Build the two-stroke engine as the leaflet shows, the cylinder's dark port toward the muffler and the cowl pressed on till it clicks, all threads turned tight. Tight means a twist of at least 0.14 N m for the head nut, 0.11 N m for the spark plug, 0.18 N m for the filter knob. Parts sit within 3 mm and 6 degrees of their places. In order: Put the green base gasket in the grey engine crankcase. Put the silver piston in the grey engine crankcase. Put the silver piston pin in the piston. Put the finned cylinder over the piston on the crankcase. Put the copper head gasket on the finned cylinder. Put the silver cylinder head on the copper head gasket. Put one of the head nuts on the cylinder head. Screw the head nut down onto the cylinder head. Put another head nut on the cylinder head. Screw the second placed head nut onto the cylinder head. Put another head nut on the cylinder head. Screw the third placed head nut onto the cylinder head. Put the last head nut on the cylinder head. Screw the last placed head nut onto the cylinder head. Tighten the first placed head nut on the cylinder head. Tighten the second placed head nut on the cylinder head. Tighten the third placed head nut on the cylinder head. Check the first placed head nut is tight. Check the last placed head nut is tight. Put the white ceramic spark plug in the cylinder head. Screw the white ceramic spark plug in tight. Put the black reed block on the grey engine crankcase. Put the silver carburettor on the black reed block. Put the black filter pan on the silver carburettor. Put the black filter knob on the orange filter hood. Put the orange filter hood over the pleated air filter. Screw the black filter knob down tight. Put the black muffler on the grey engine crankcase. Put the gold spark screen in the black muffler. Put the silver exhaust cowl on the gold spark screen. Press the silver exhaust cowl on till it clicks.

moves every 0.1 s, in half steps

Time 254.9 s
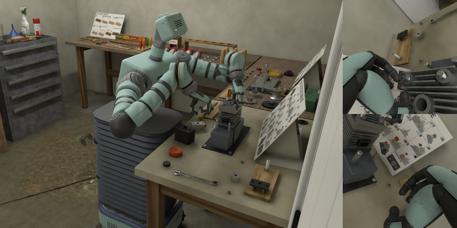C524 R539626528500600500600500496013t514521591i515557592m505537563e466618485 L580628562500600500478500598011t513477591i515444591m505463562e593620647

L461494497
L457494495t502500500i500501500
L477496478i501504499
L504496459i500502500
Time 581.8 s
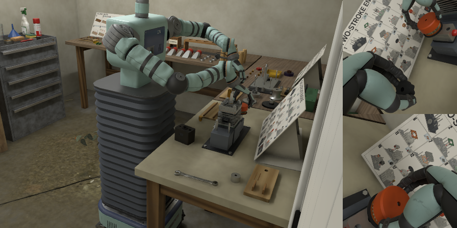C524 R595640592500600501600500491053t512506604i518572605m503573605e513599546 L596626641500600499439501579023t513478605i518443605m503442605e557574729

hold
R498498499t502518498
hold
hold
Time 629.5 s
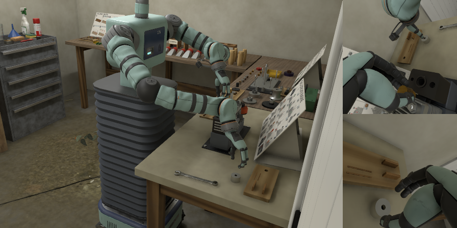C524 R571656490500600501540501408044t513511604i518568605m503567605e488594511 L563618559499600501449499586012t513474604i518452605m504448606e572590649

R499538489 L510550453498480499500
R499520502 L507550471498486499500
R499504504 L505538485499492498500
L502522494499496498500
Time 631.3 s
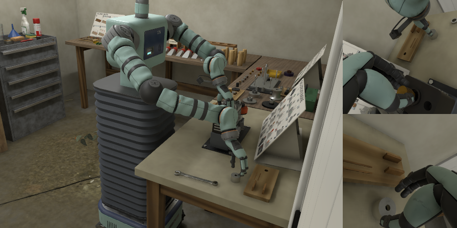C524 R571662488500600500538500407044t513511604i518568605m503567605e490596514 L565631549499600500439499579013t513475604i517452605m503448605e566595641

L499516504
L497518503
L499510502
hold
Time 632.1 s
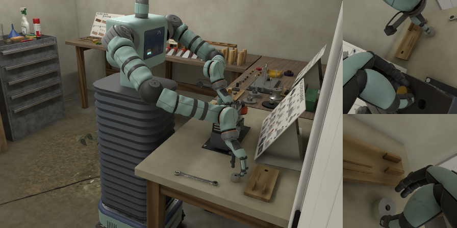C524 R571662488500600500538500407044t513511604i518568605m503567605e490596514 L565635549499600500440499580013t513476604i517452605m503448605e565596642

L499498504500498500500t500501500i500498500m500499500
Lt500502500i500497500m500498500
Lt500502500i500497500m500497500
Lt500506500i500492500m500493500
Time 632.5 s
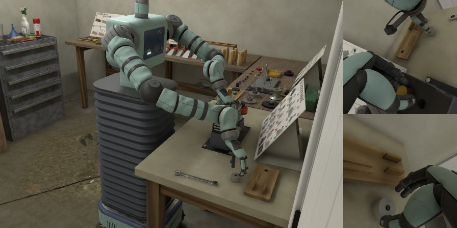C524 R571662488500600500538500407044t513511604i518568605m503567605e490596514 L565635550499600500439499579018t513478604i517449605m503446605e565596642

R499496502 Lt500505500i500491500m500492500
Lt500502500
R499498502 Lm500498500
R498512501
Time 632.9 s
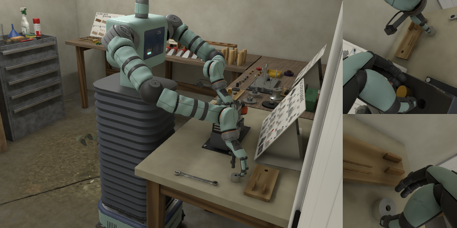C524 R572663488500600500538500407044t513511604i518568605m503567605e490597514 L565635550499600500439499579029t513481604i517441605m503439605e565596642

R496524501
R498524501
R499520504
R497510503
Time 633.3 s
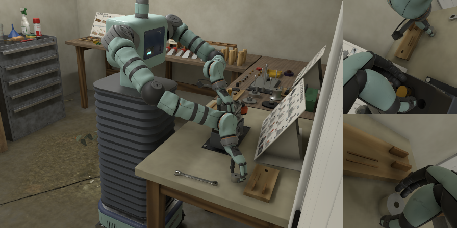C524 R571668488500600500538500407044t513511604i518568605m503567605e492599516 L565635550499600500439499579029t513481604i517441605m503439605e565596642

hold
hold
hold
R499496504500498500500t500506500i500495500m500495500
hold
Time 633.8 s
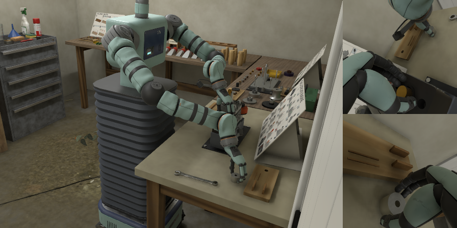C524 R571668488500600500539500408039t513513604i518565605m503565605e491599516 L565635550499600500439499579029t513481604i517441605m503439605e565596642

Ri500495500
Rt500504500i500495500m500495500
Rt500504500i500495500
Ri500495500m500496500
Rt500501500i500499500m501500500
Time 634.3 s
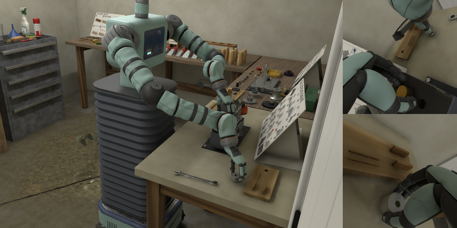C524 R571668488500600500539500408031t513517604i518560605m503560605e491599516 L565635550499600500439499579029t513481604i517441605m503439605e565596642

Rt500506499i500497499m500499499
Rt500511498i499495499m500498499
Rt501512497i499493498m500496499
R498490506498498499500t501512497i499492498m500495499e502492499 L499490502
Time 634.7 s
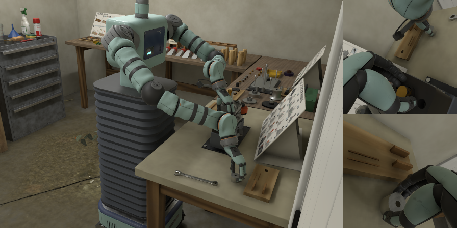C524 R571668488500600500539500408029t513519604i518560605m503561605e491599516 L565635550499600500439499579029t513481604i517441605m503439605e565596642

R498468520498494499500e490486484 L499462504
R495446538500488500500e478484475 L500432508
R492436560502482501500e475484473 L505418525t500501500
R493432577502478501500e478482477 L510414543
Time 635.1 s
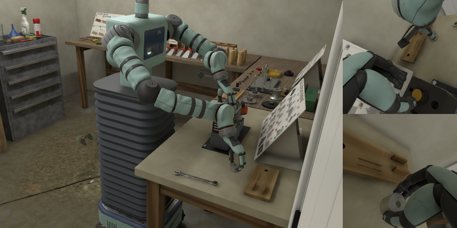C524 R571659495500600500547500412028t513519604i517559605m503560605e487596511 L566623552499600500439500579029t513481604i517440605m503439605e568591643

R493432584500474500500 L517420562
R495434584500474500500 L521430573500500500500
R495434584502474501500 L524448585
R493432584501474502500 L526468592
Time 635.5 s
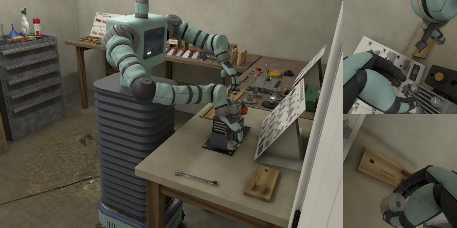C524 R569645513501600500563499422028t513519604i517559605m503560605e483592507 L571608567500600499439501579029t513482604i517440605m503439605e576585655

R493432584499474502500 L527484596
R493434584500476500500 L527500598e506510596
R494438588502474501500 L527518598e495522599
R493444590502472501500 L526532594
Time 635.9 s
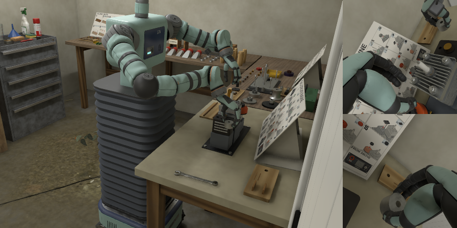C524 R568632532501600500577499436028t513519604i517559605m503560605e486588507 L577608588500600499439501579029t513482604i517440605m503439605e577587676

R494460588502474501500 L526540592
R494478582499476502500 L524540591
R494494561499480502500t500510498i500494499e521498513 L525540589
R496504541502486501500t500508499i500495499m500496499 L524538587
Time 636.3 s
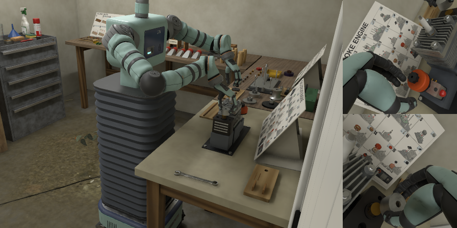C524 R567627549500600499587500451029t513519604i517559605m503560605e491587510 L583617608500600499439500579029t513482604i517440605m503439605e571591699

R496502520 L522534580
R496498505 L518530570
Rm501497499 L515524555
L511516541
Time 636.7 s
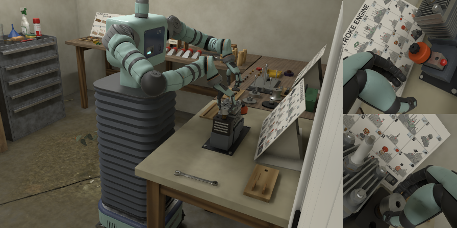C524 R567627551500600500589500453029t513518604i518559605m503560605e492588510 L587625623500600500439500580029t513482604i517440605m503439605e563590715

L504508520
hold
R498498499 L498498499
hold
hold
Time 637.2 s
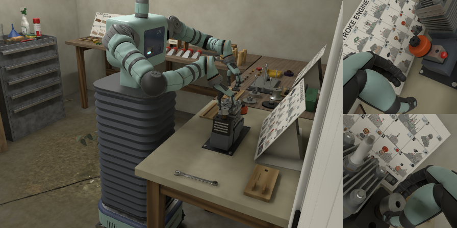C524 R567628551500600500588500453029t513518604i518559605m504560605e492588510 L588626626500600500439500579029t513482604i517440605m503439605e562589717

hold
R496496499 L496496499
R497498497 L497496497
L497496497
hold
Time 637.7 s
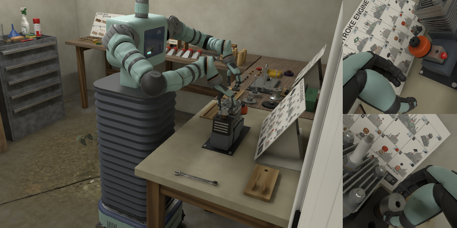C524 R567628551500600500588500453029t513518604i518559605m504560605e491588510 L588626626500600500439500579029t513482604i517440605m503439605e562589717

hold
hold
R498498501498500501500
R498500501
R498506501
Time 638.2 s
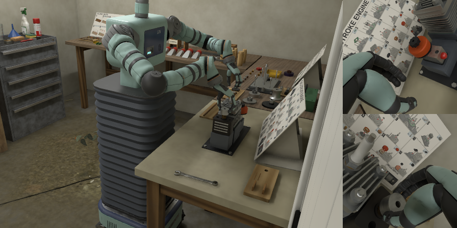C524 R567628551499600499588500453029t513518604i518559605m504560605e492588511 L588626626500600500439500579029t513482604i517440605m503439605e562589717

R496514501
R496520499
R496520499
R498512501
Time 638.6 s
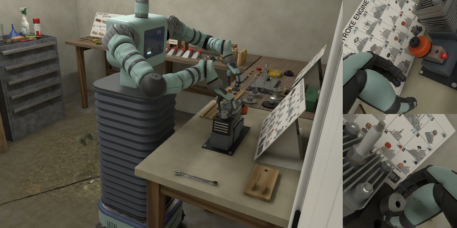C524 R567632551499600499588500453029t513518604i518559605m504560605e491590511 L588626626500600500439500579029t513482604i517440605m503439605e562589717

hold
hold
hold
R498496499500498500500t500504500i500498500m500498500
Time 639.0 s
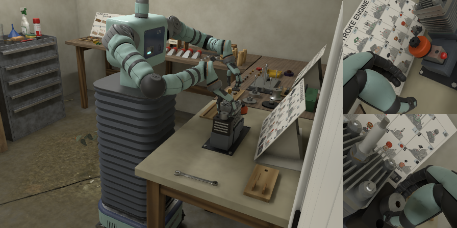C524 R567633551499600499589500454029t513518604i518559605m504560605e491591511 L588626626500600500439500579029t513482604i517440605m503439605e562589717

Rt501500500i500499500m500499500
Rt500499500i500501500m500501500
R496498499500502500500t500499500i500502500m500502500
R496498499500500500500t500498500i500503500m500503500
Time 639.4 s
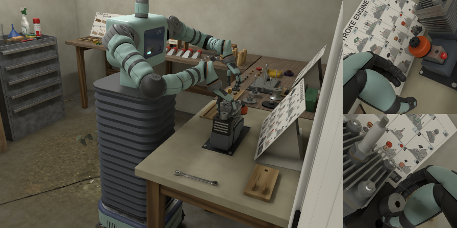C524 R567633551499600499589501454033t513516605i518561605m503562605e491591511 L588626626500600500439500579029t513482604i517440605m503439605e562589717

Rt500497500i500503500m500503500
Ri500503500
R498494499500502500500m500502500
R498482499
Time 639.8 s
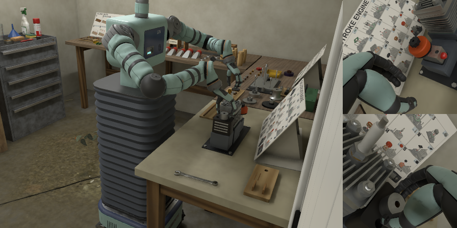C524 R567632551499600499588501453038t513514605i518564605m503565605e491591511 L588626626500600500439500579029t513482604i517440605m503439605e562589717

R498470501i500501500
R498478501
hold
R496496499
hold
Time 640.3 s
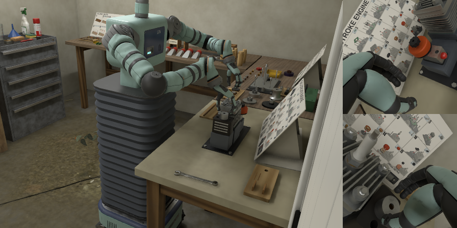C524 R567629551499600499589501453039t513513605i518565605m503565605e492589511 L588626626500600500439500579029t513482604i517440605m503439605e562589717

Rt500503500i500497500m500497500
R496496499501498498500t500509500i500492500m500492500
R497496497t500512500i500488500m500488500
R496498499502500499500t500504500i500496500m500496500
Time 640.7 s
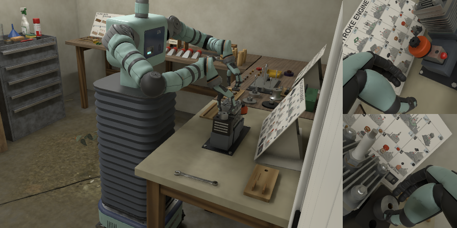C524 R567629551500600499589500454022t513522605i518556605m503556605e491589510 L588626626500600500439500579029t513482604i517440605m503439605e562589717

Rt500506499i500497499m500498499
Rt500501500i500497500m500497500
R498496499t500504500i500496500m500495500
Rt500503500
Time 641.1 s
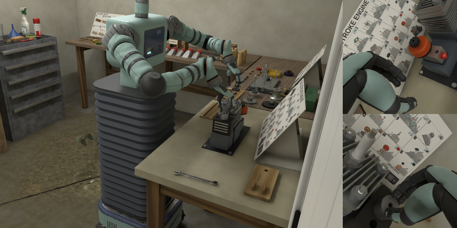C524 R566629551500600500589500454016t513525605i518553605m503553605e491589510 L588626626500600500439500579029t513482604i517440605m503439605e562589717

R498498499t500505499i500498499m500499499
R498502499t500502500i500499500m500499500
R498506501t500503499i500498500m500499500
R498510501t500506498i500496499m500497499
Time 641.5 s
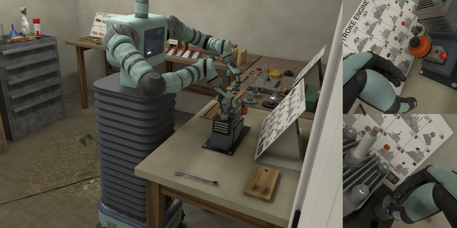C524 R567630551500600500589500454011t513528604i518551605m503551605e491589510 L588626626500600500439500579029t513482604i517440605m503439605e562589717

R496512499t500499500i500500501m500500501
R496514499500502500500m500501501
R499516498t500497501i500501501
R497516497499498502500
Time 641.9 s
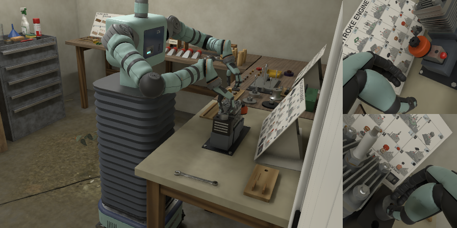C524 R567630551501600500589499453009t513528604i518550605m504550605e491590511 L588626626500600500439500579029t513482604i517440605m503439605e562589717

R496514499t500497501i500503500
R496502499m500502501
R496490499502502501500t500497502i500503501
R496488499500502500500t499496502i500503501m500502501
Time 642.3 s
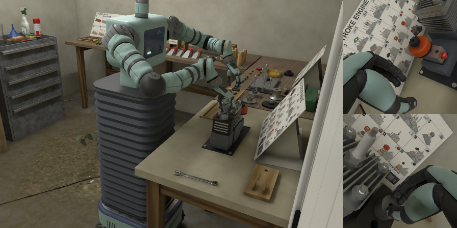C524 R567629551500600500589500453014t513526605i518553606m504552606e491590510 L588626626499600500439500579029t513482604i517440605m503439605e562590717

Rt500499500i500501500m500501500
Rt500501499i500499499m500500499
Rt500502499i500499500
R498492501t500499500i500501500m500502500
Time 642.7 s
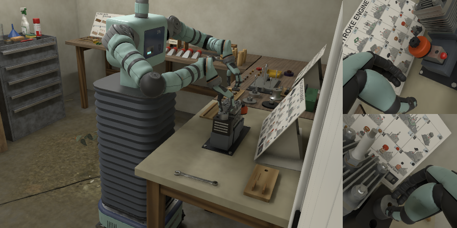C524 R566629551500600500589500454013t513526605i518552605m504552605e491589510 L588626626500600500439500579029t513482604i517440605m503439605e562589717

R492466500500498500500t500493500i500507500m500508500
R484436499500494500500t500487500i500513500m500513500
R477418501500490500500
R470410501500488500500
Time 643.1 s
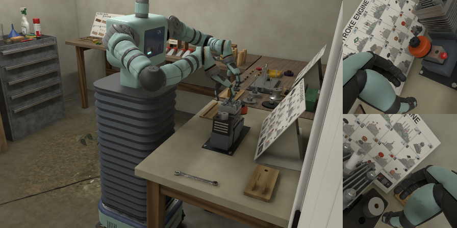C524 R563615551500600500591499459036t512515605i518564605m503564605e490583507 L588626626499600500439500579029t513482604i517440605m503439605e562589717

R470412501500490500500
R475422501502490501500
R481440500501492502500
R487456500499494502500
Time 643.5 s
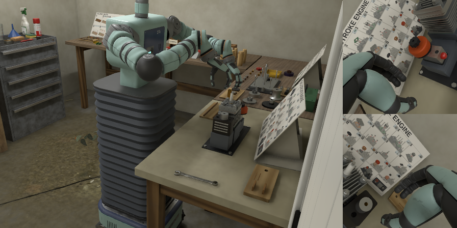C524 R558600551500600500594500465039t512513605i518565605m503565605e489572504 L588626626500600500439500579029t513482604i517440605m503439605e562589717

R492474500
hold
hold
hold
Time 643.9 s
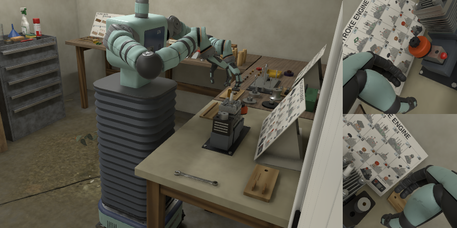C524 R558598551500600500594500466039t512513605i518565605m503565605e488569503 L588626626500600500439500579029t513482604i517440605m503439605e562589717

hold
hold
hold
hold
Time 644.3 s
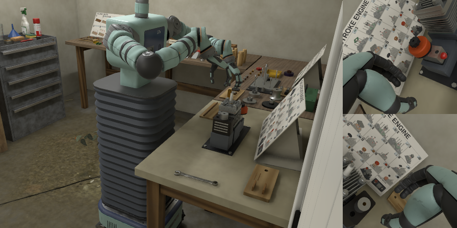C524 R558598551500600500594500466039t512513605i518565605m503565605e488569503 L588626626500600500439500579029t513482604i517440605m503439605e562589717

hold
hold
hold
hold
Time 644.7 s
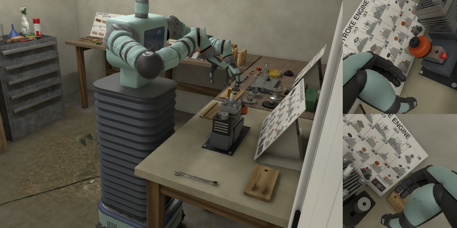C524 R558598551500600500594500466039t512513605i518565605m503565605e488569503 L588626626500600500439500579029t513482604i517440605m503439605e562589717

done
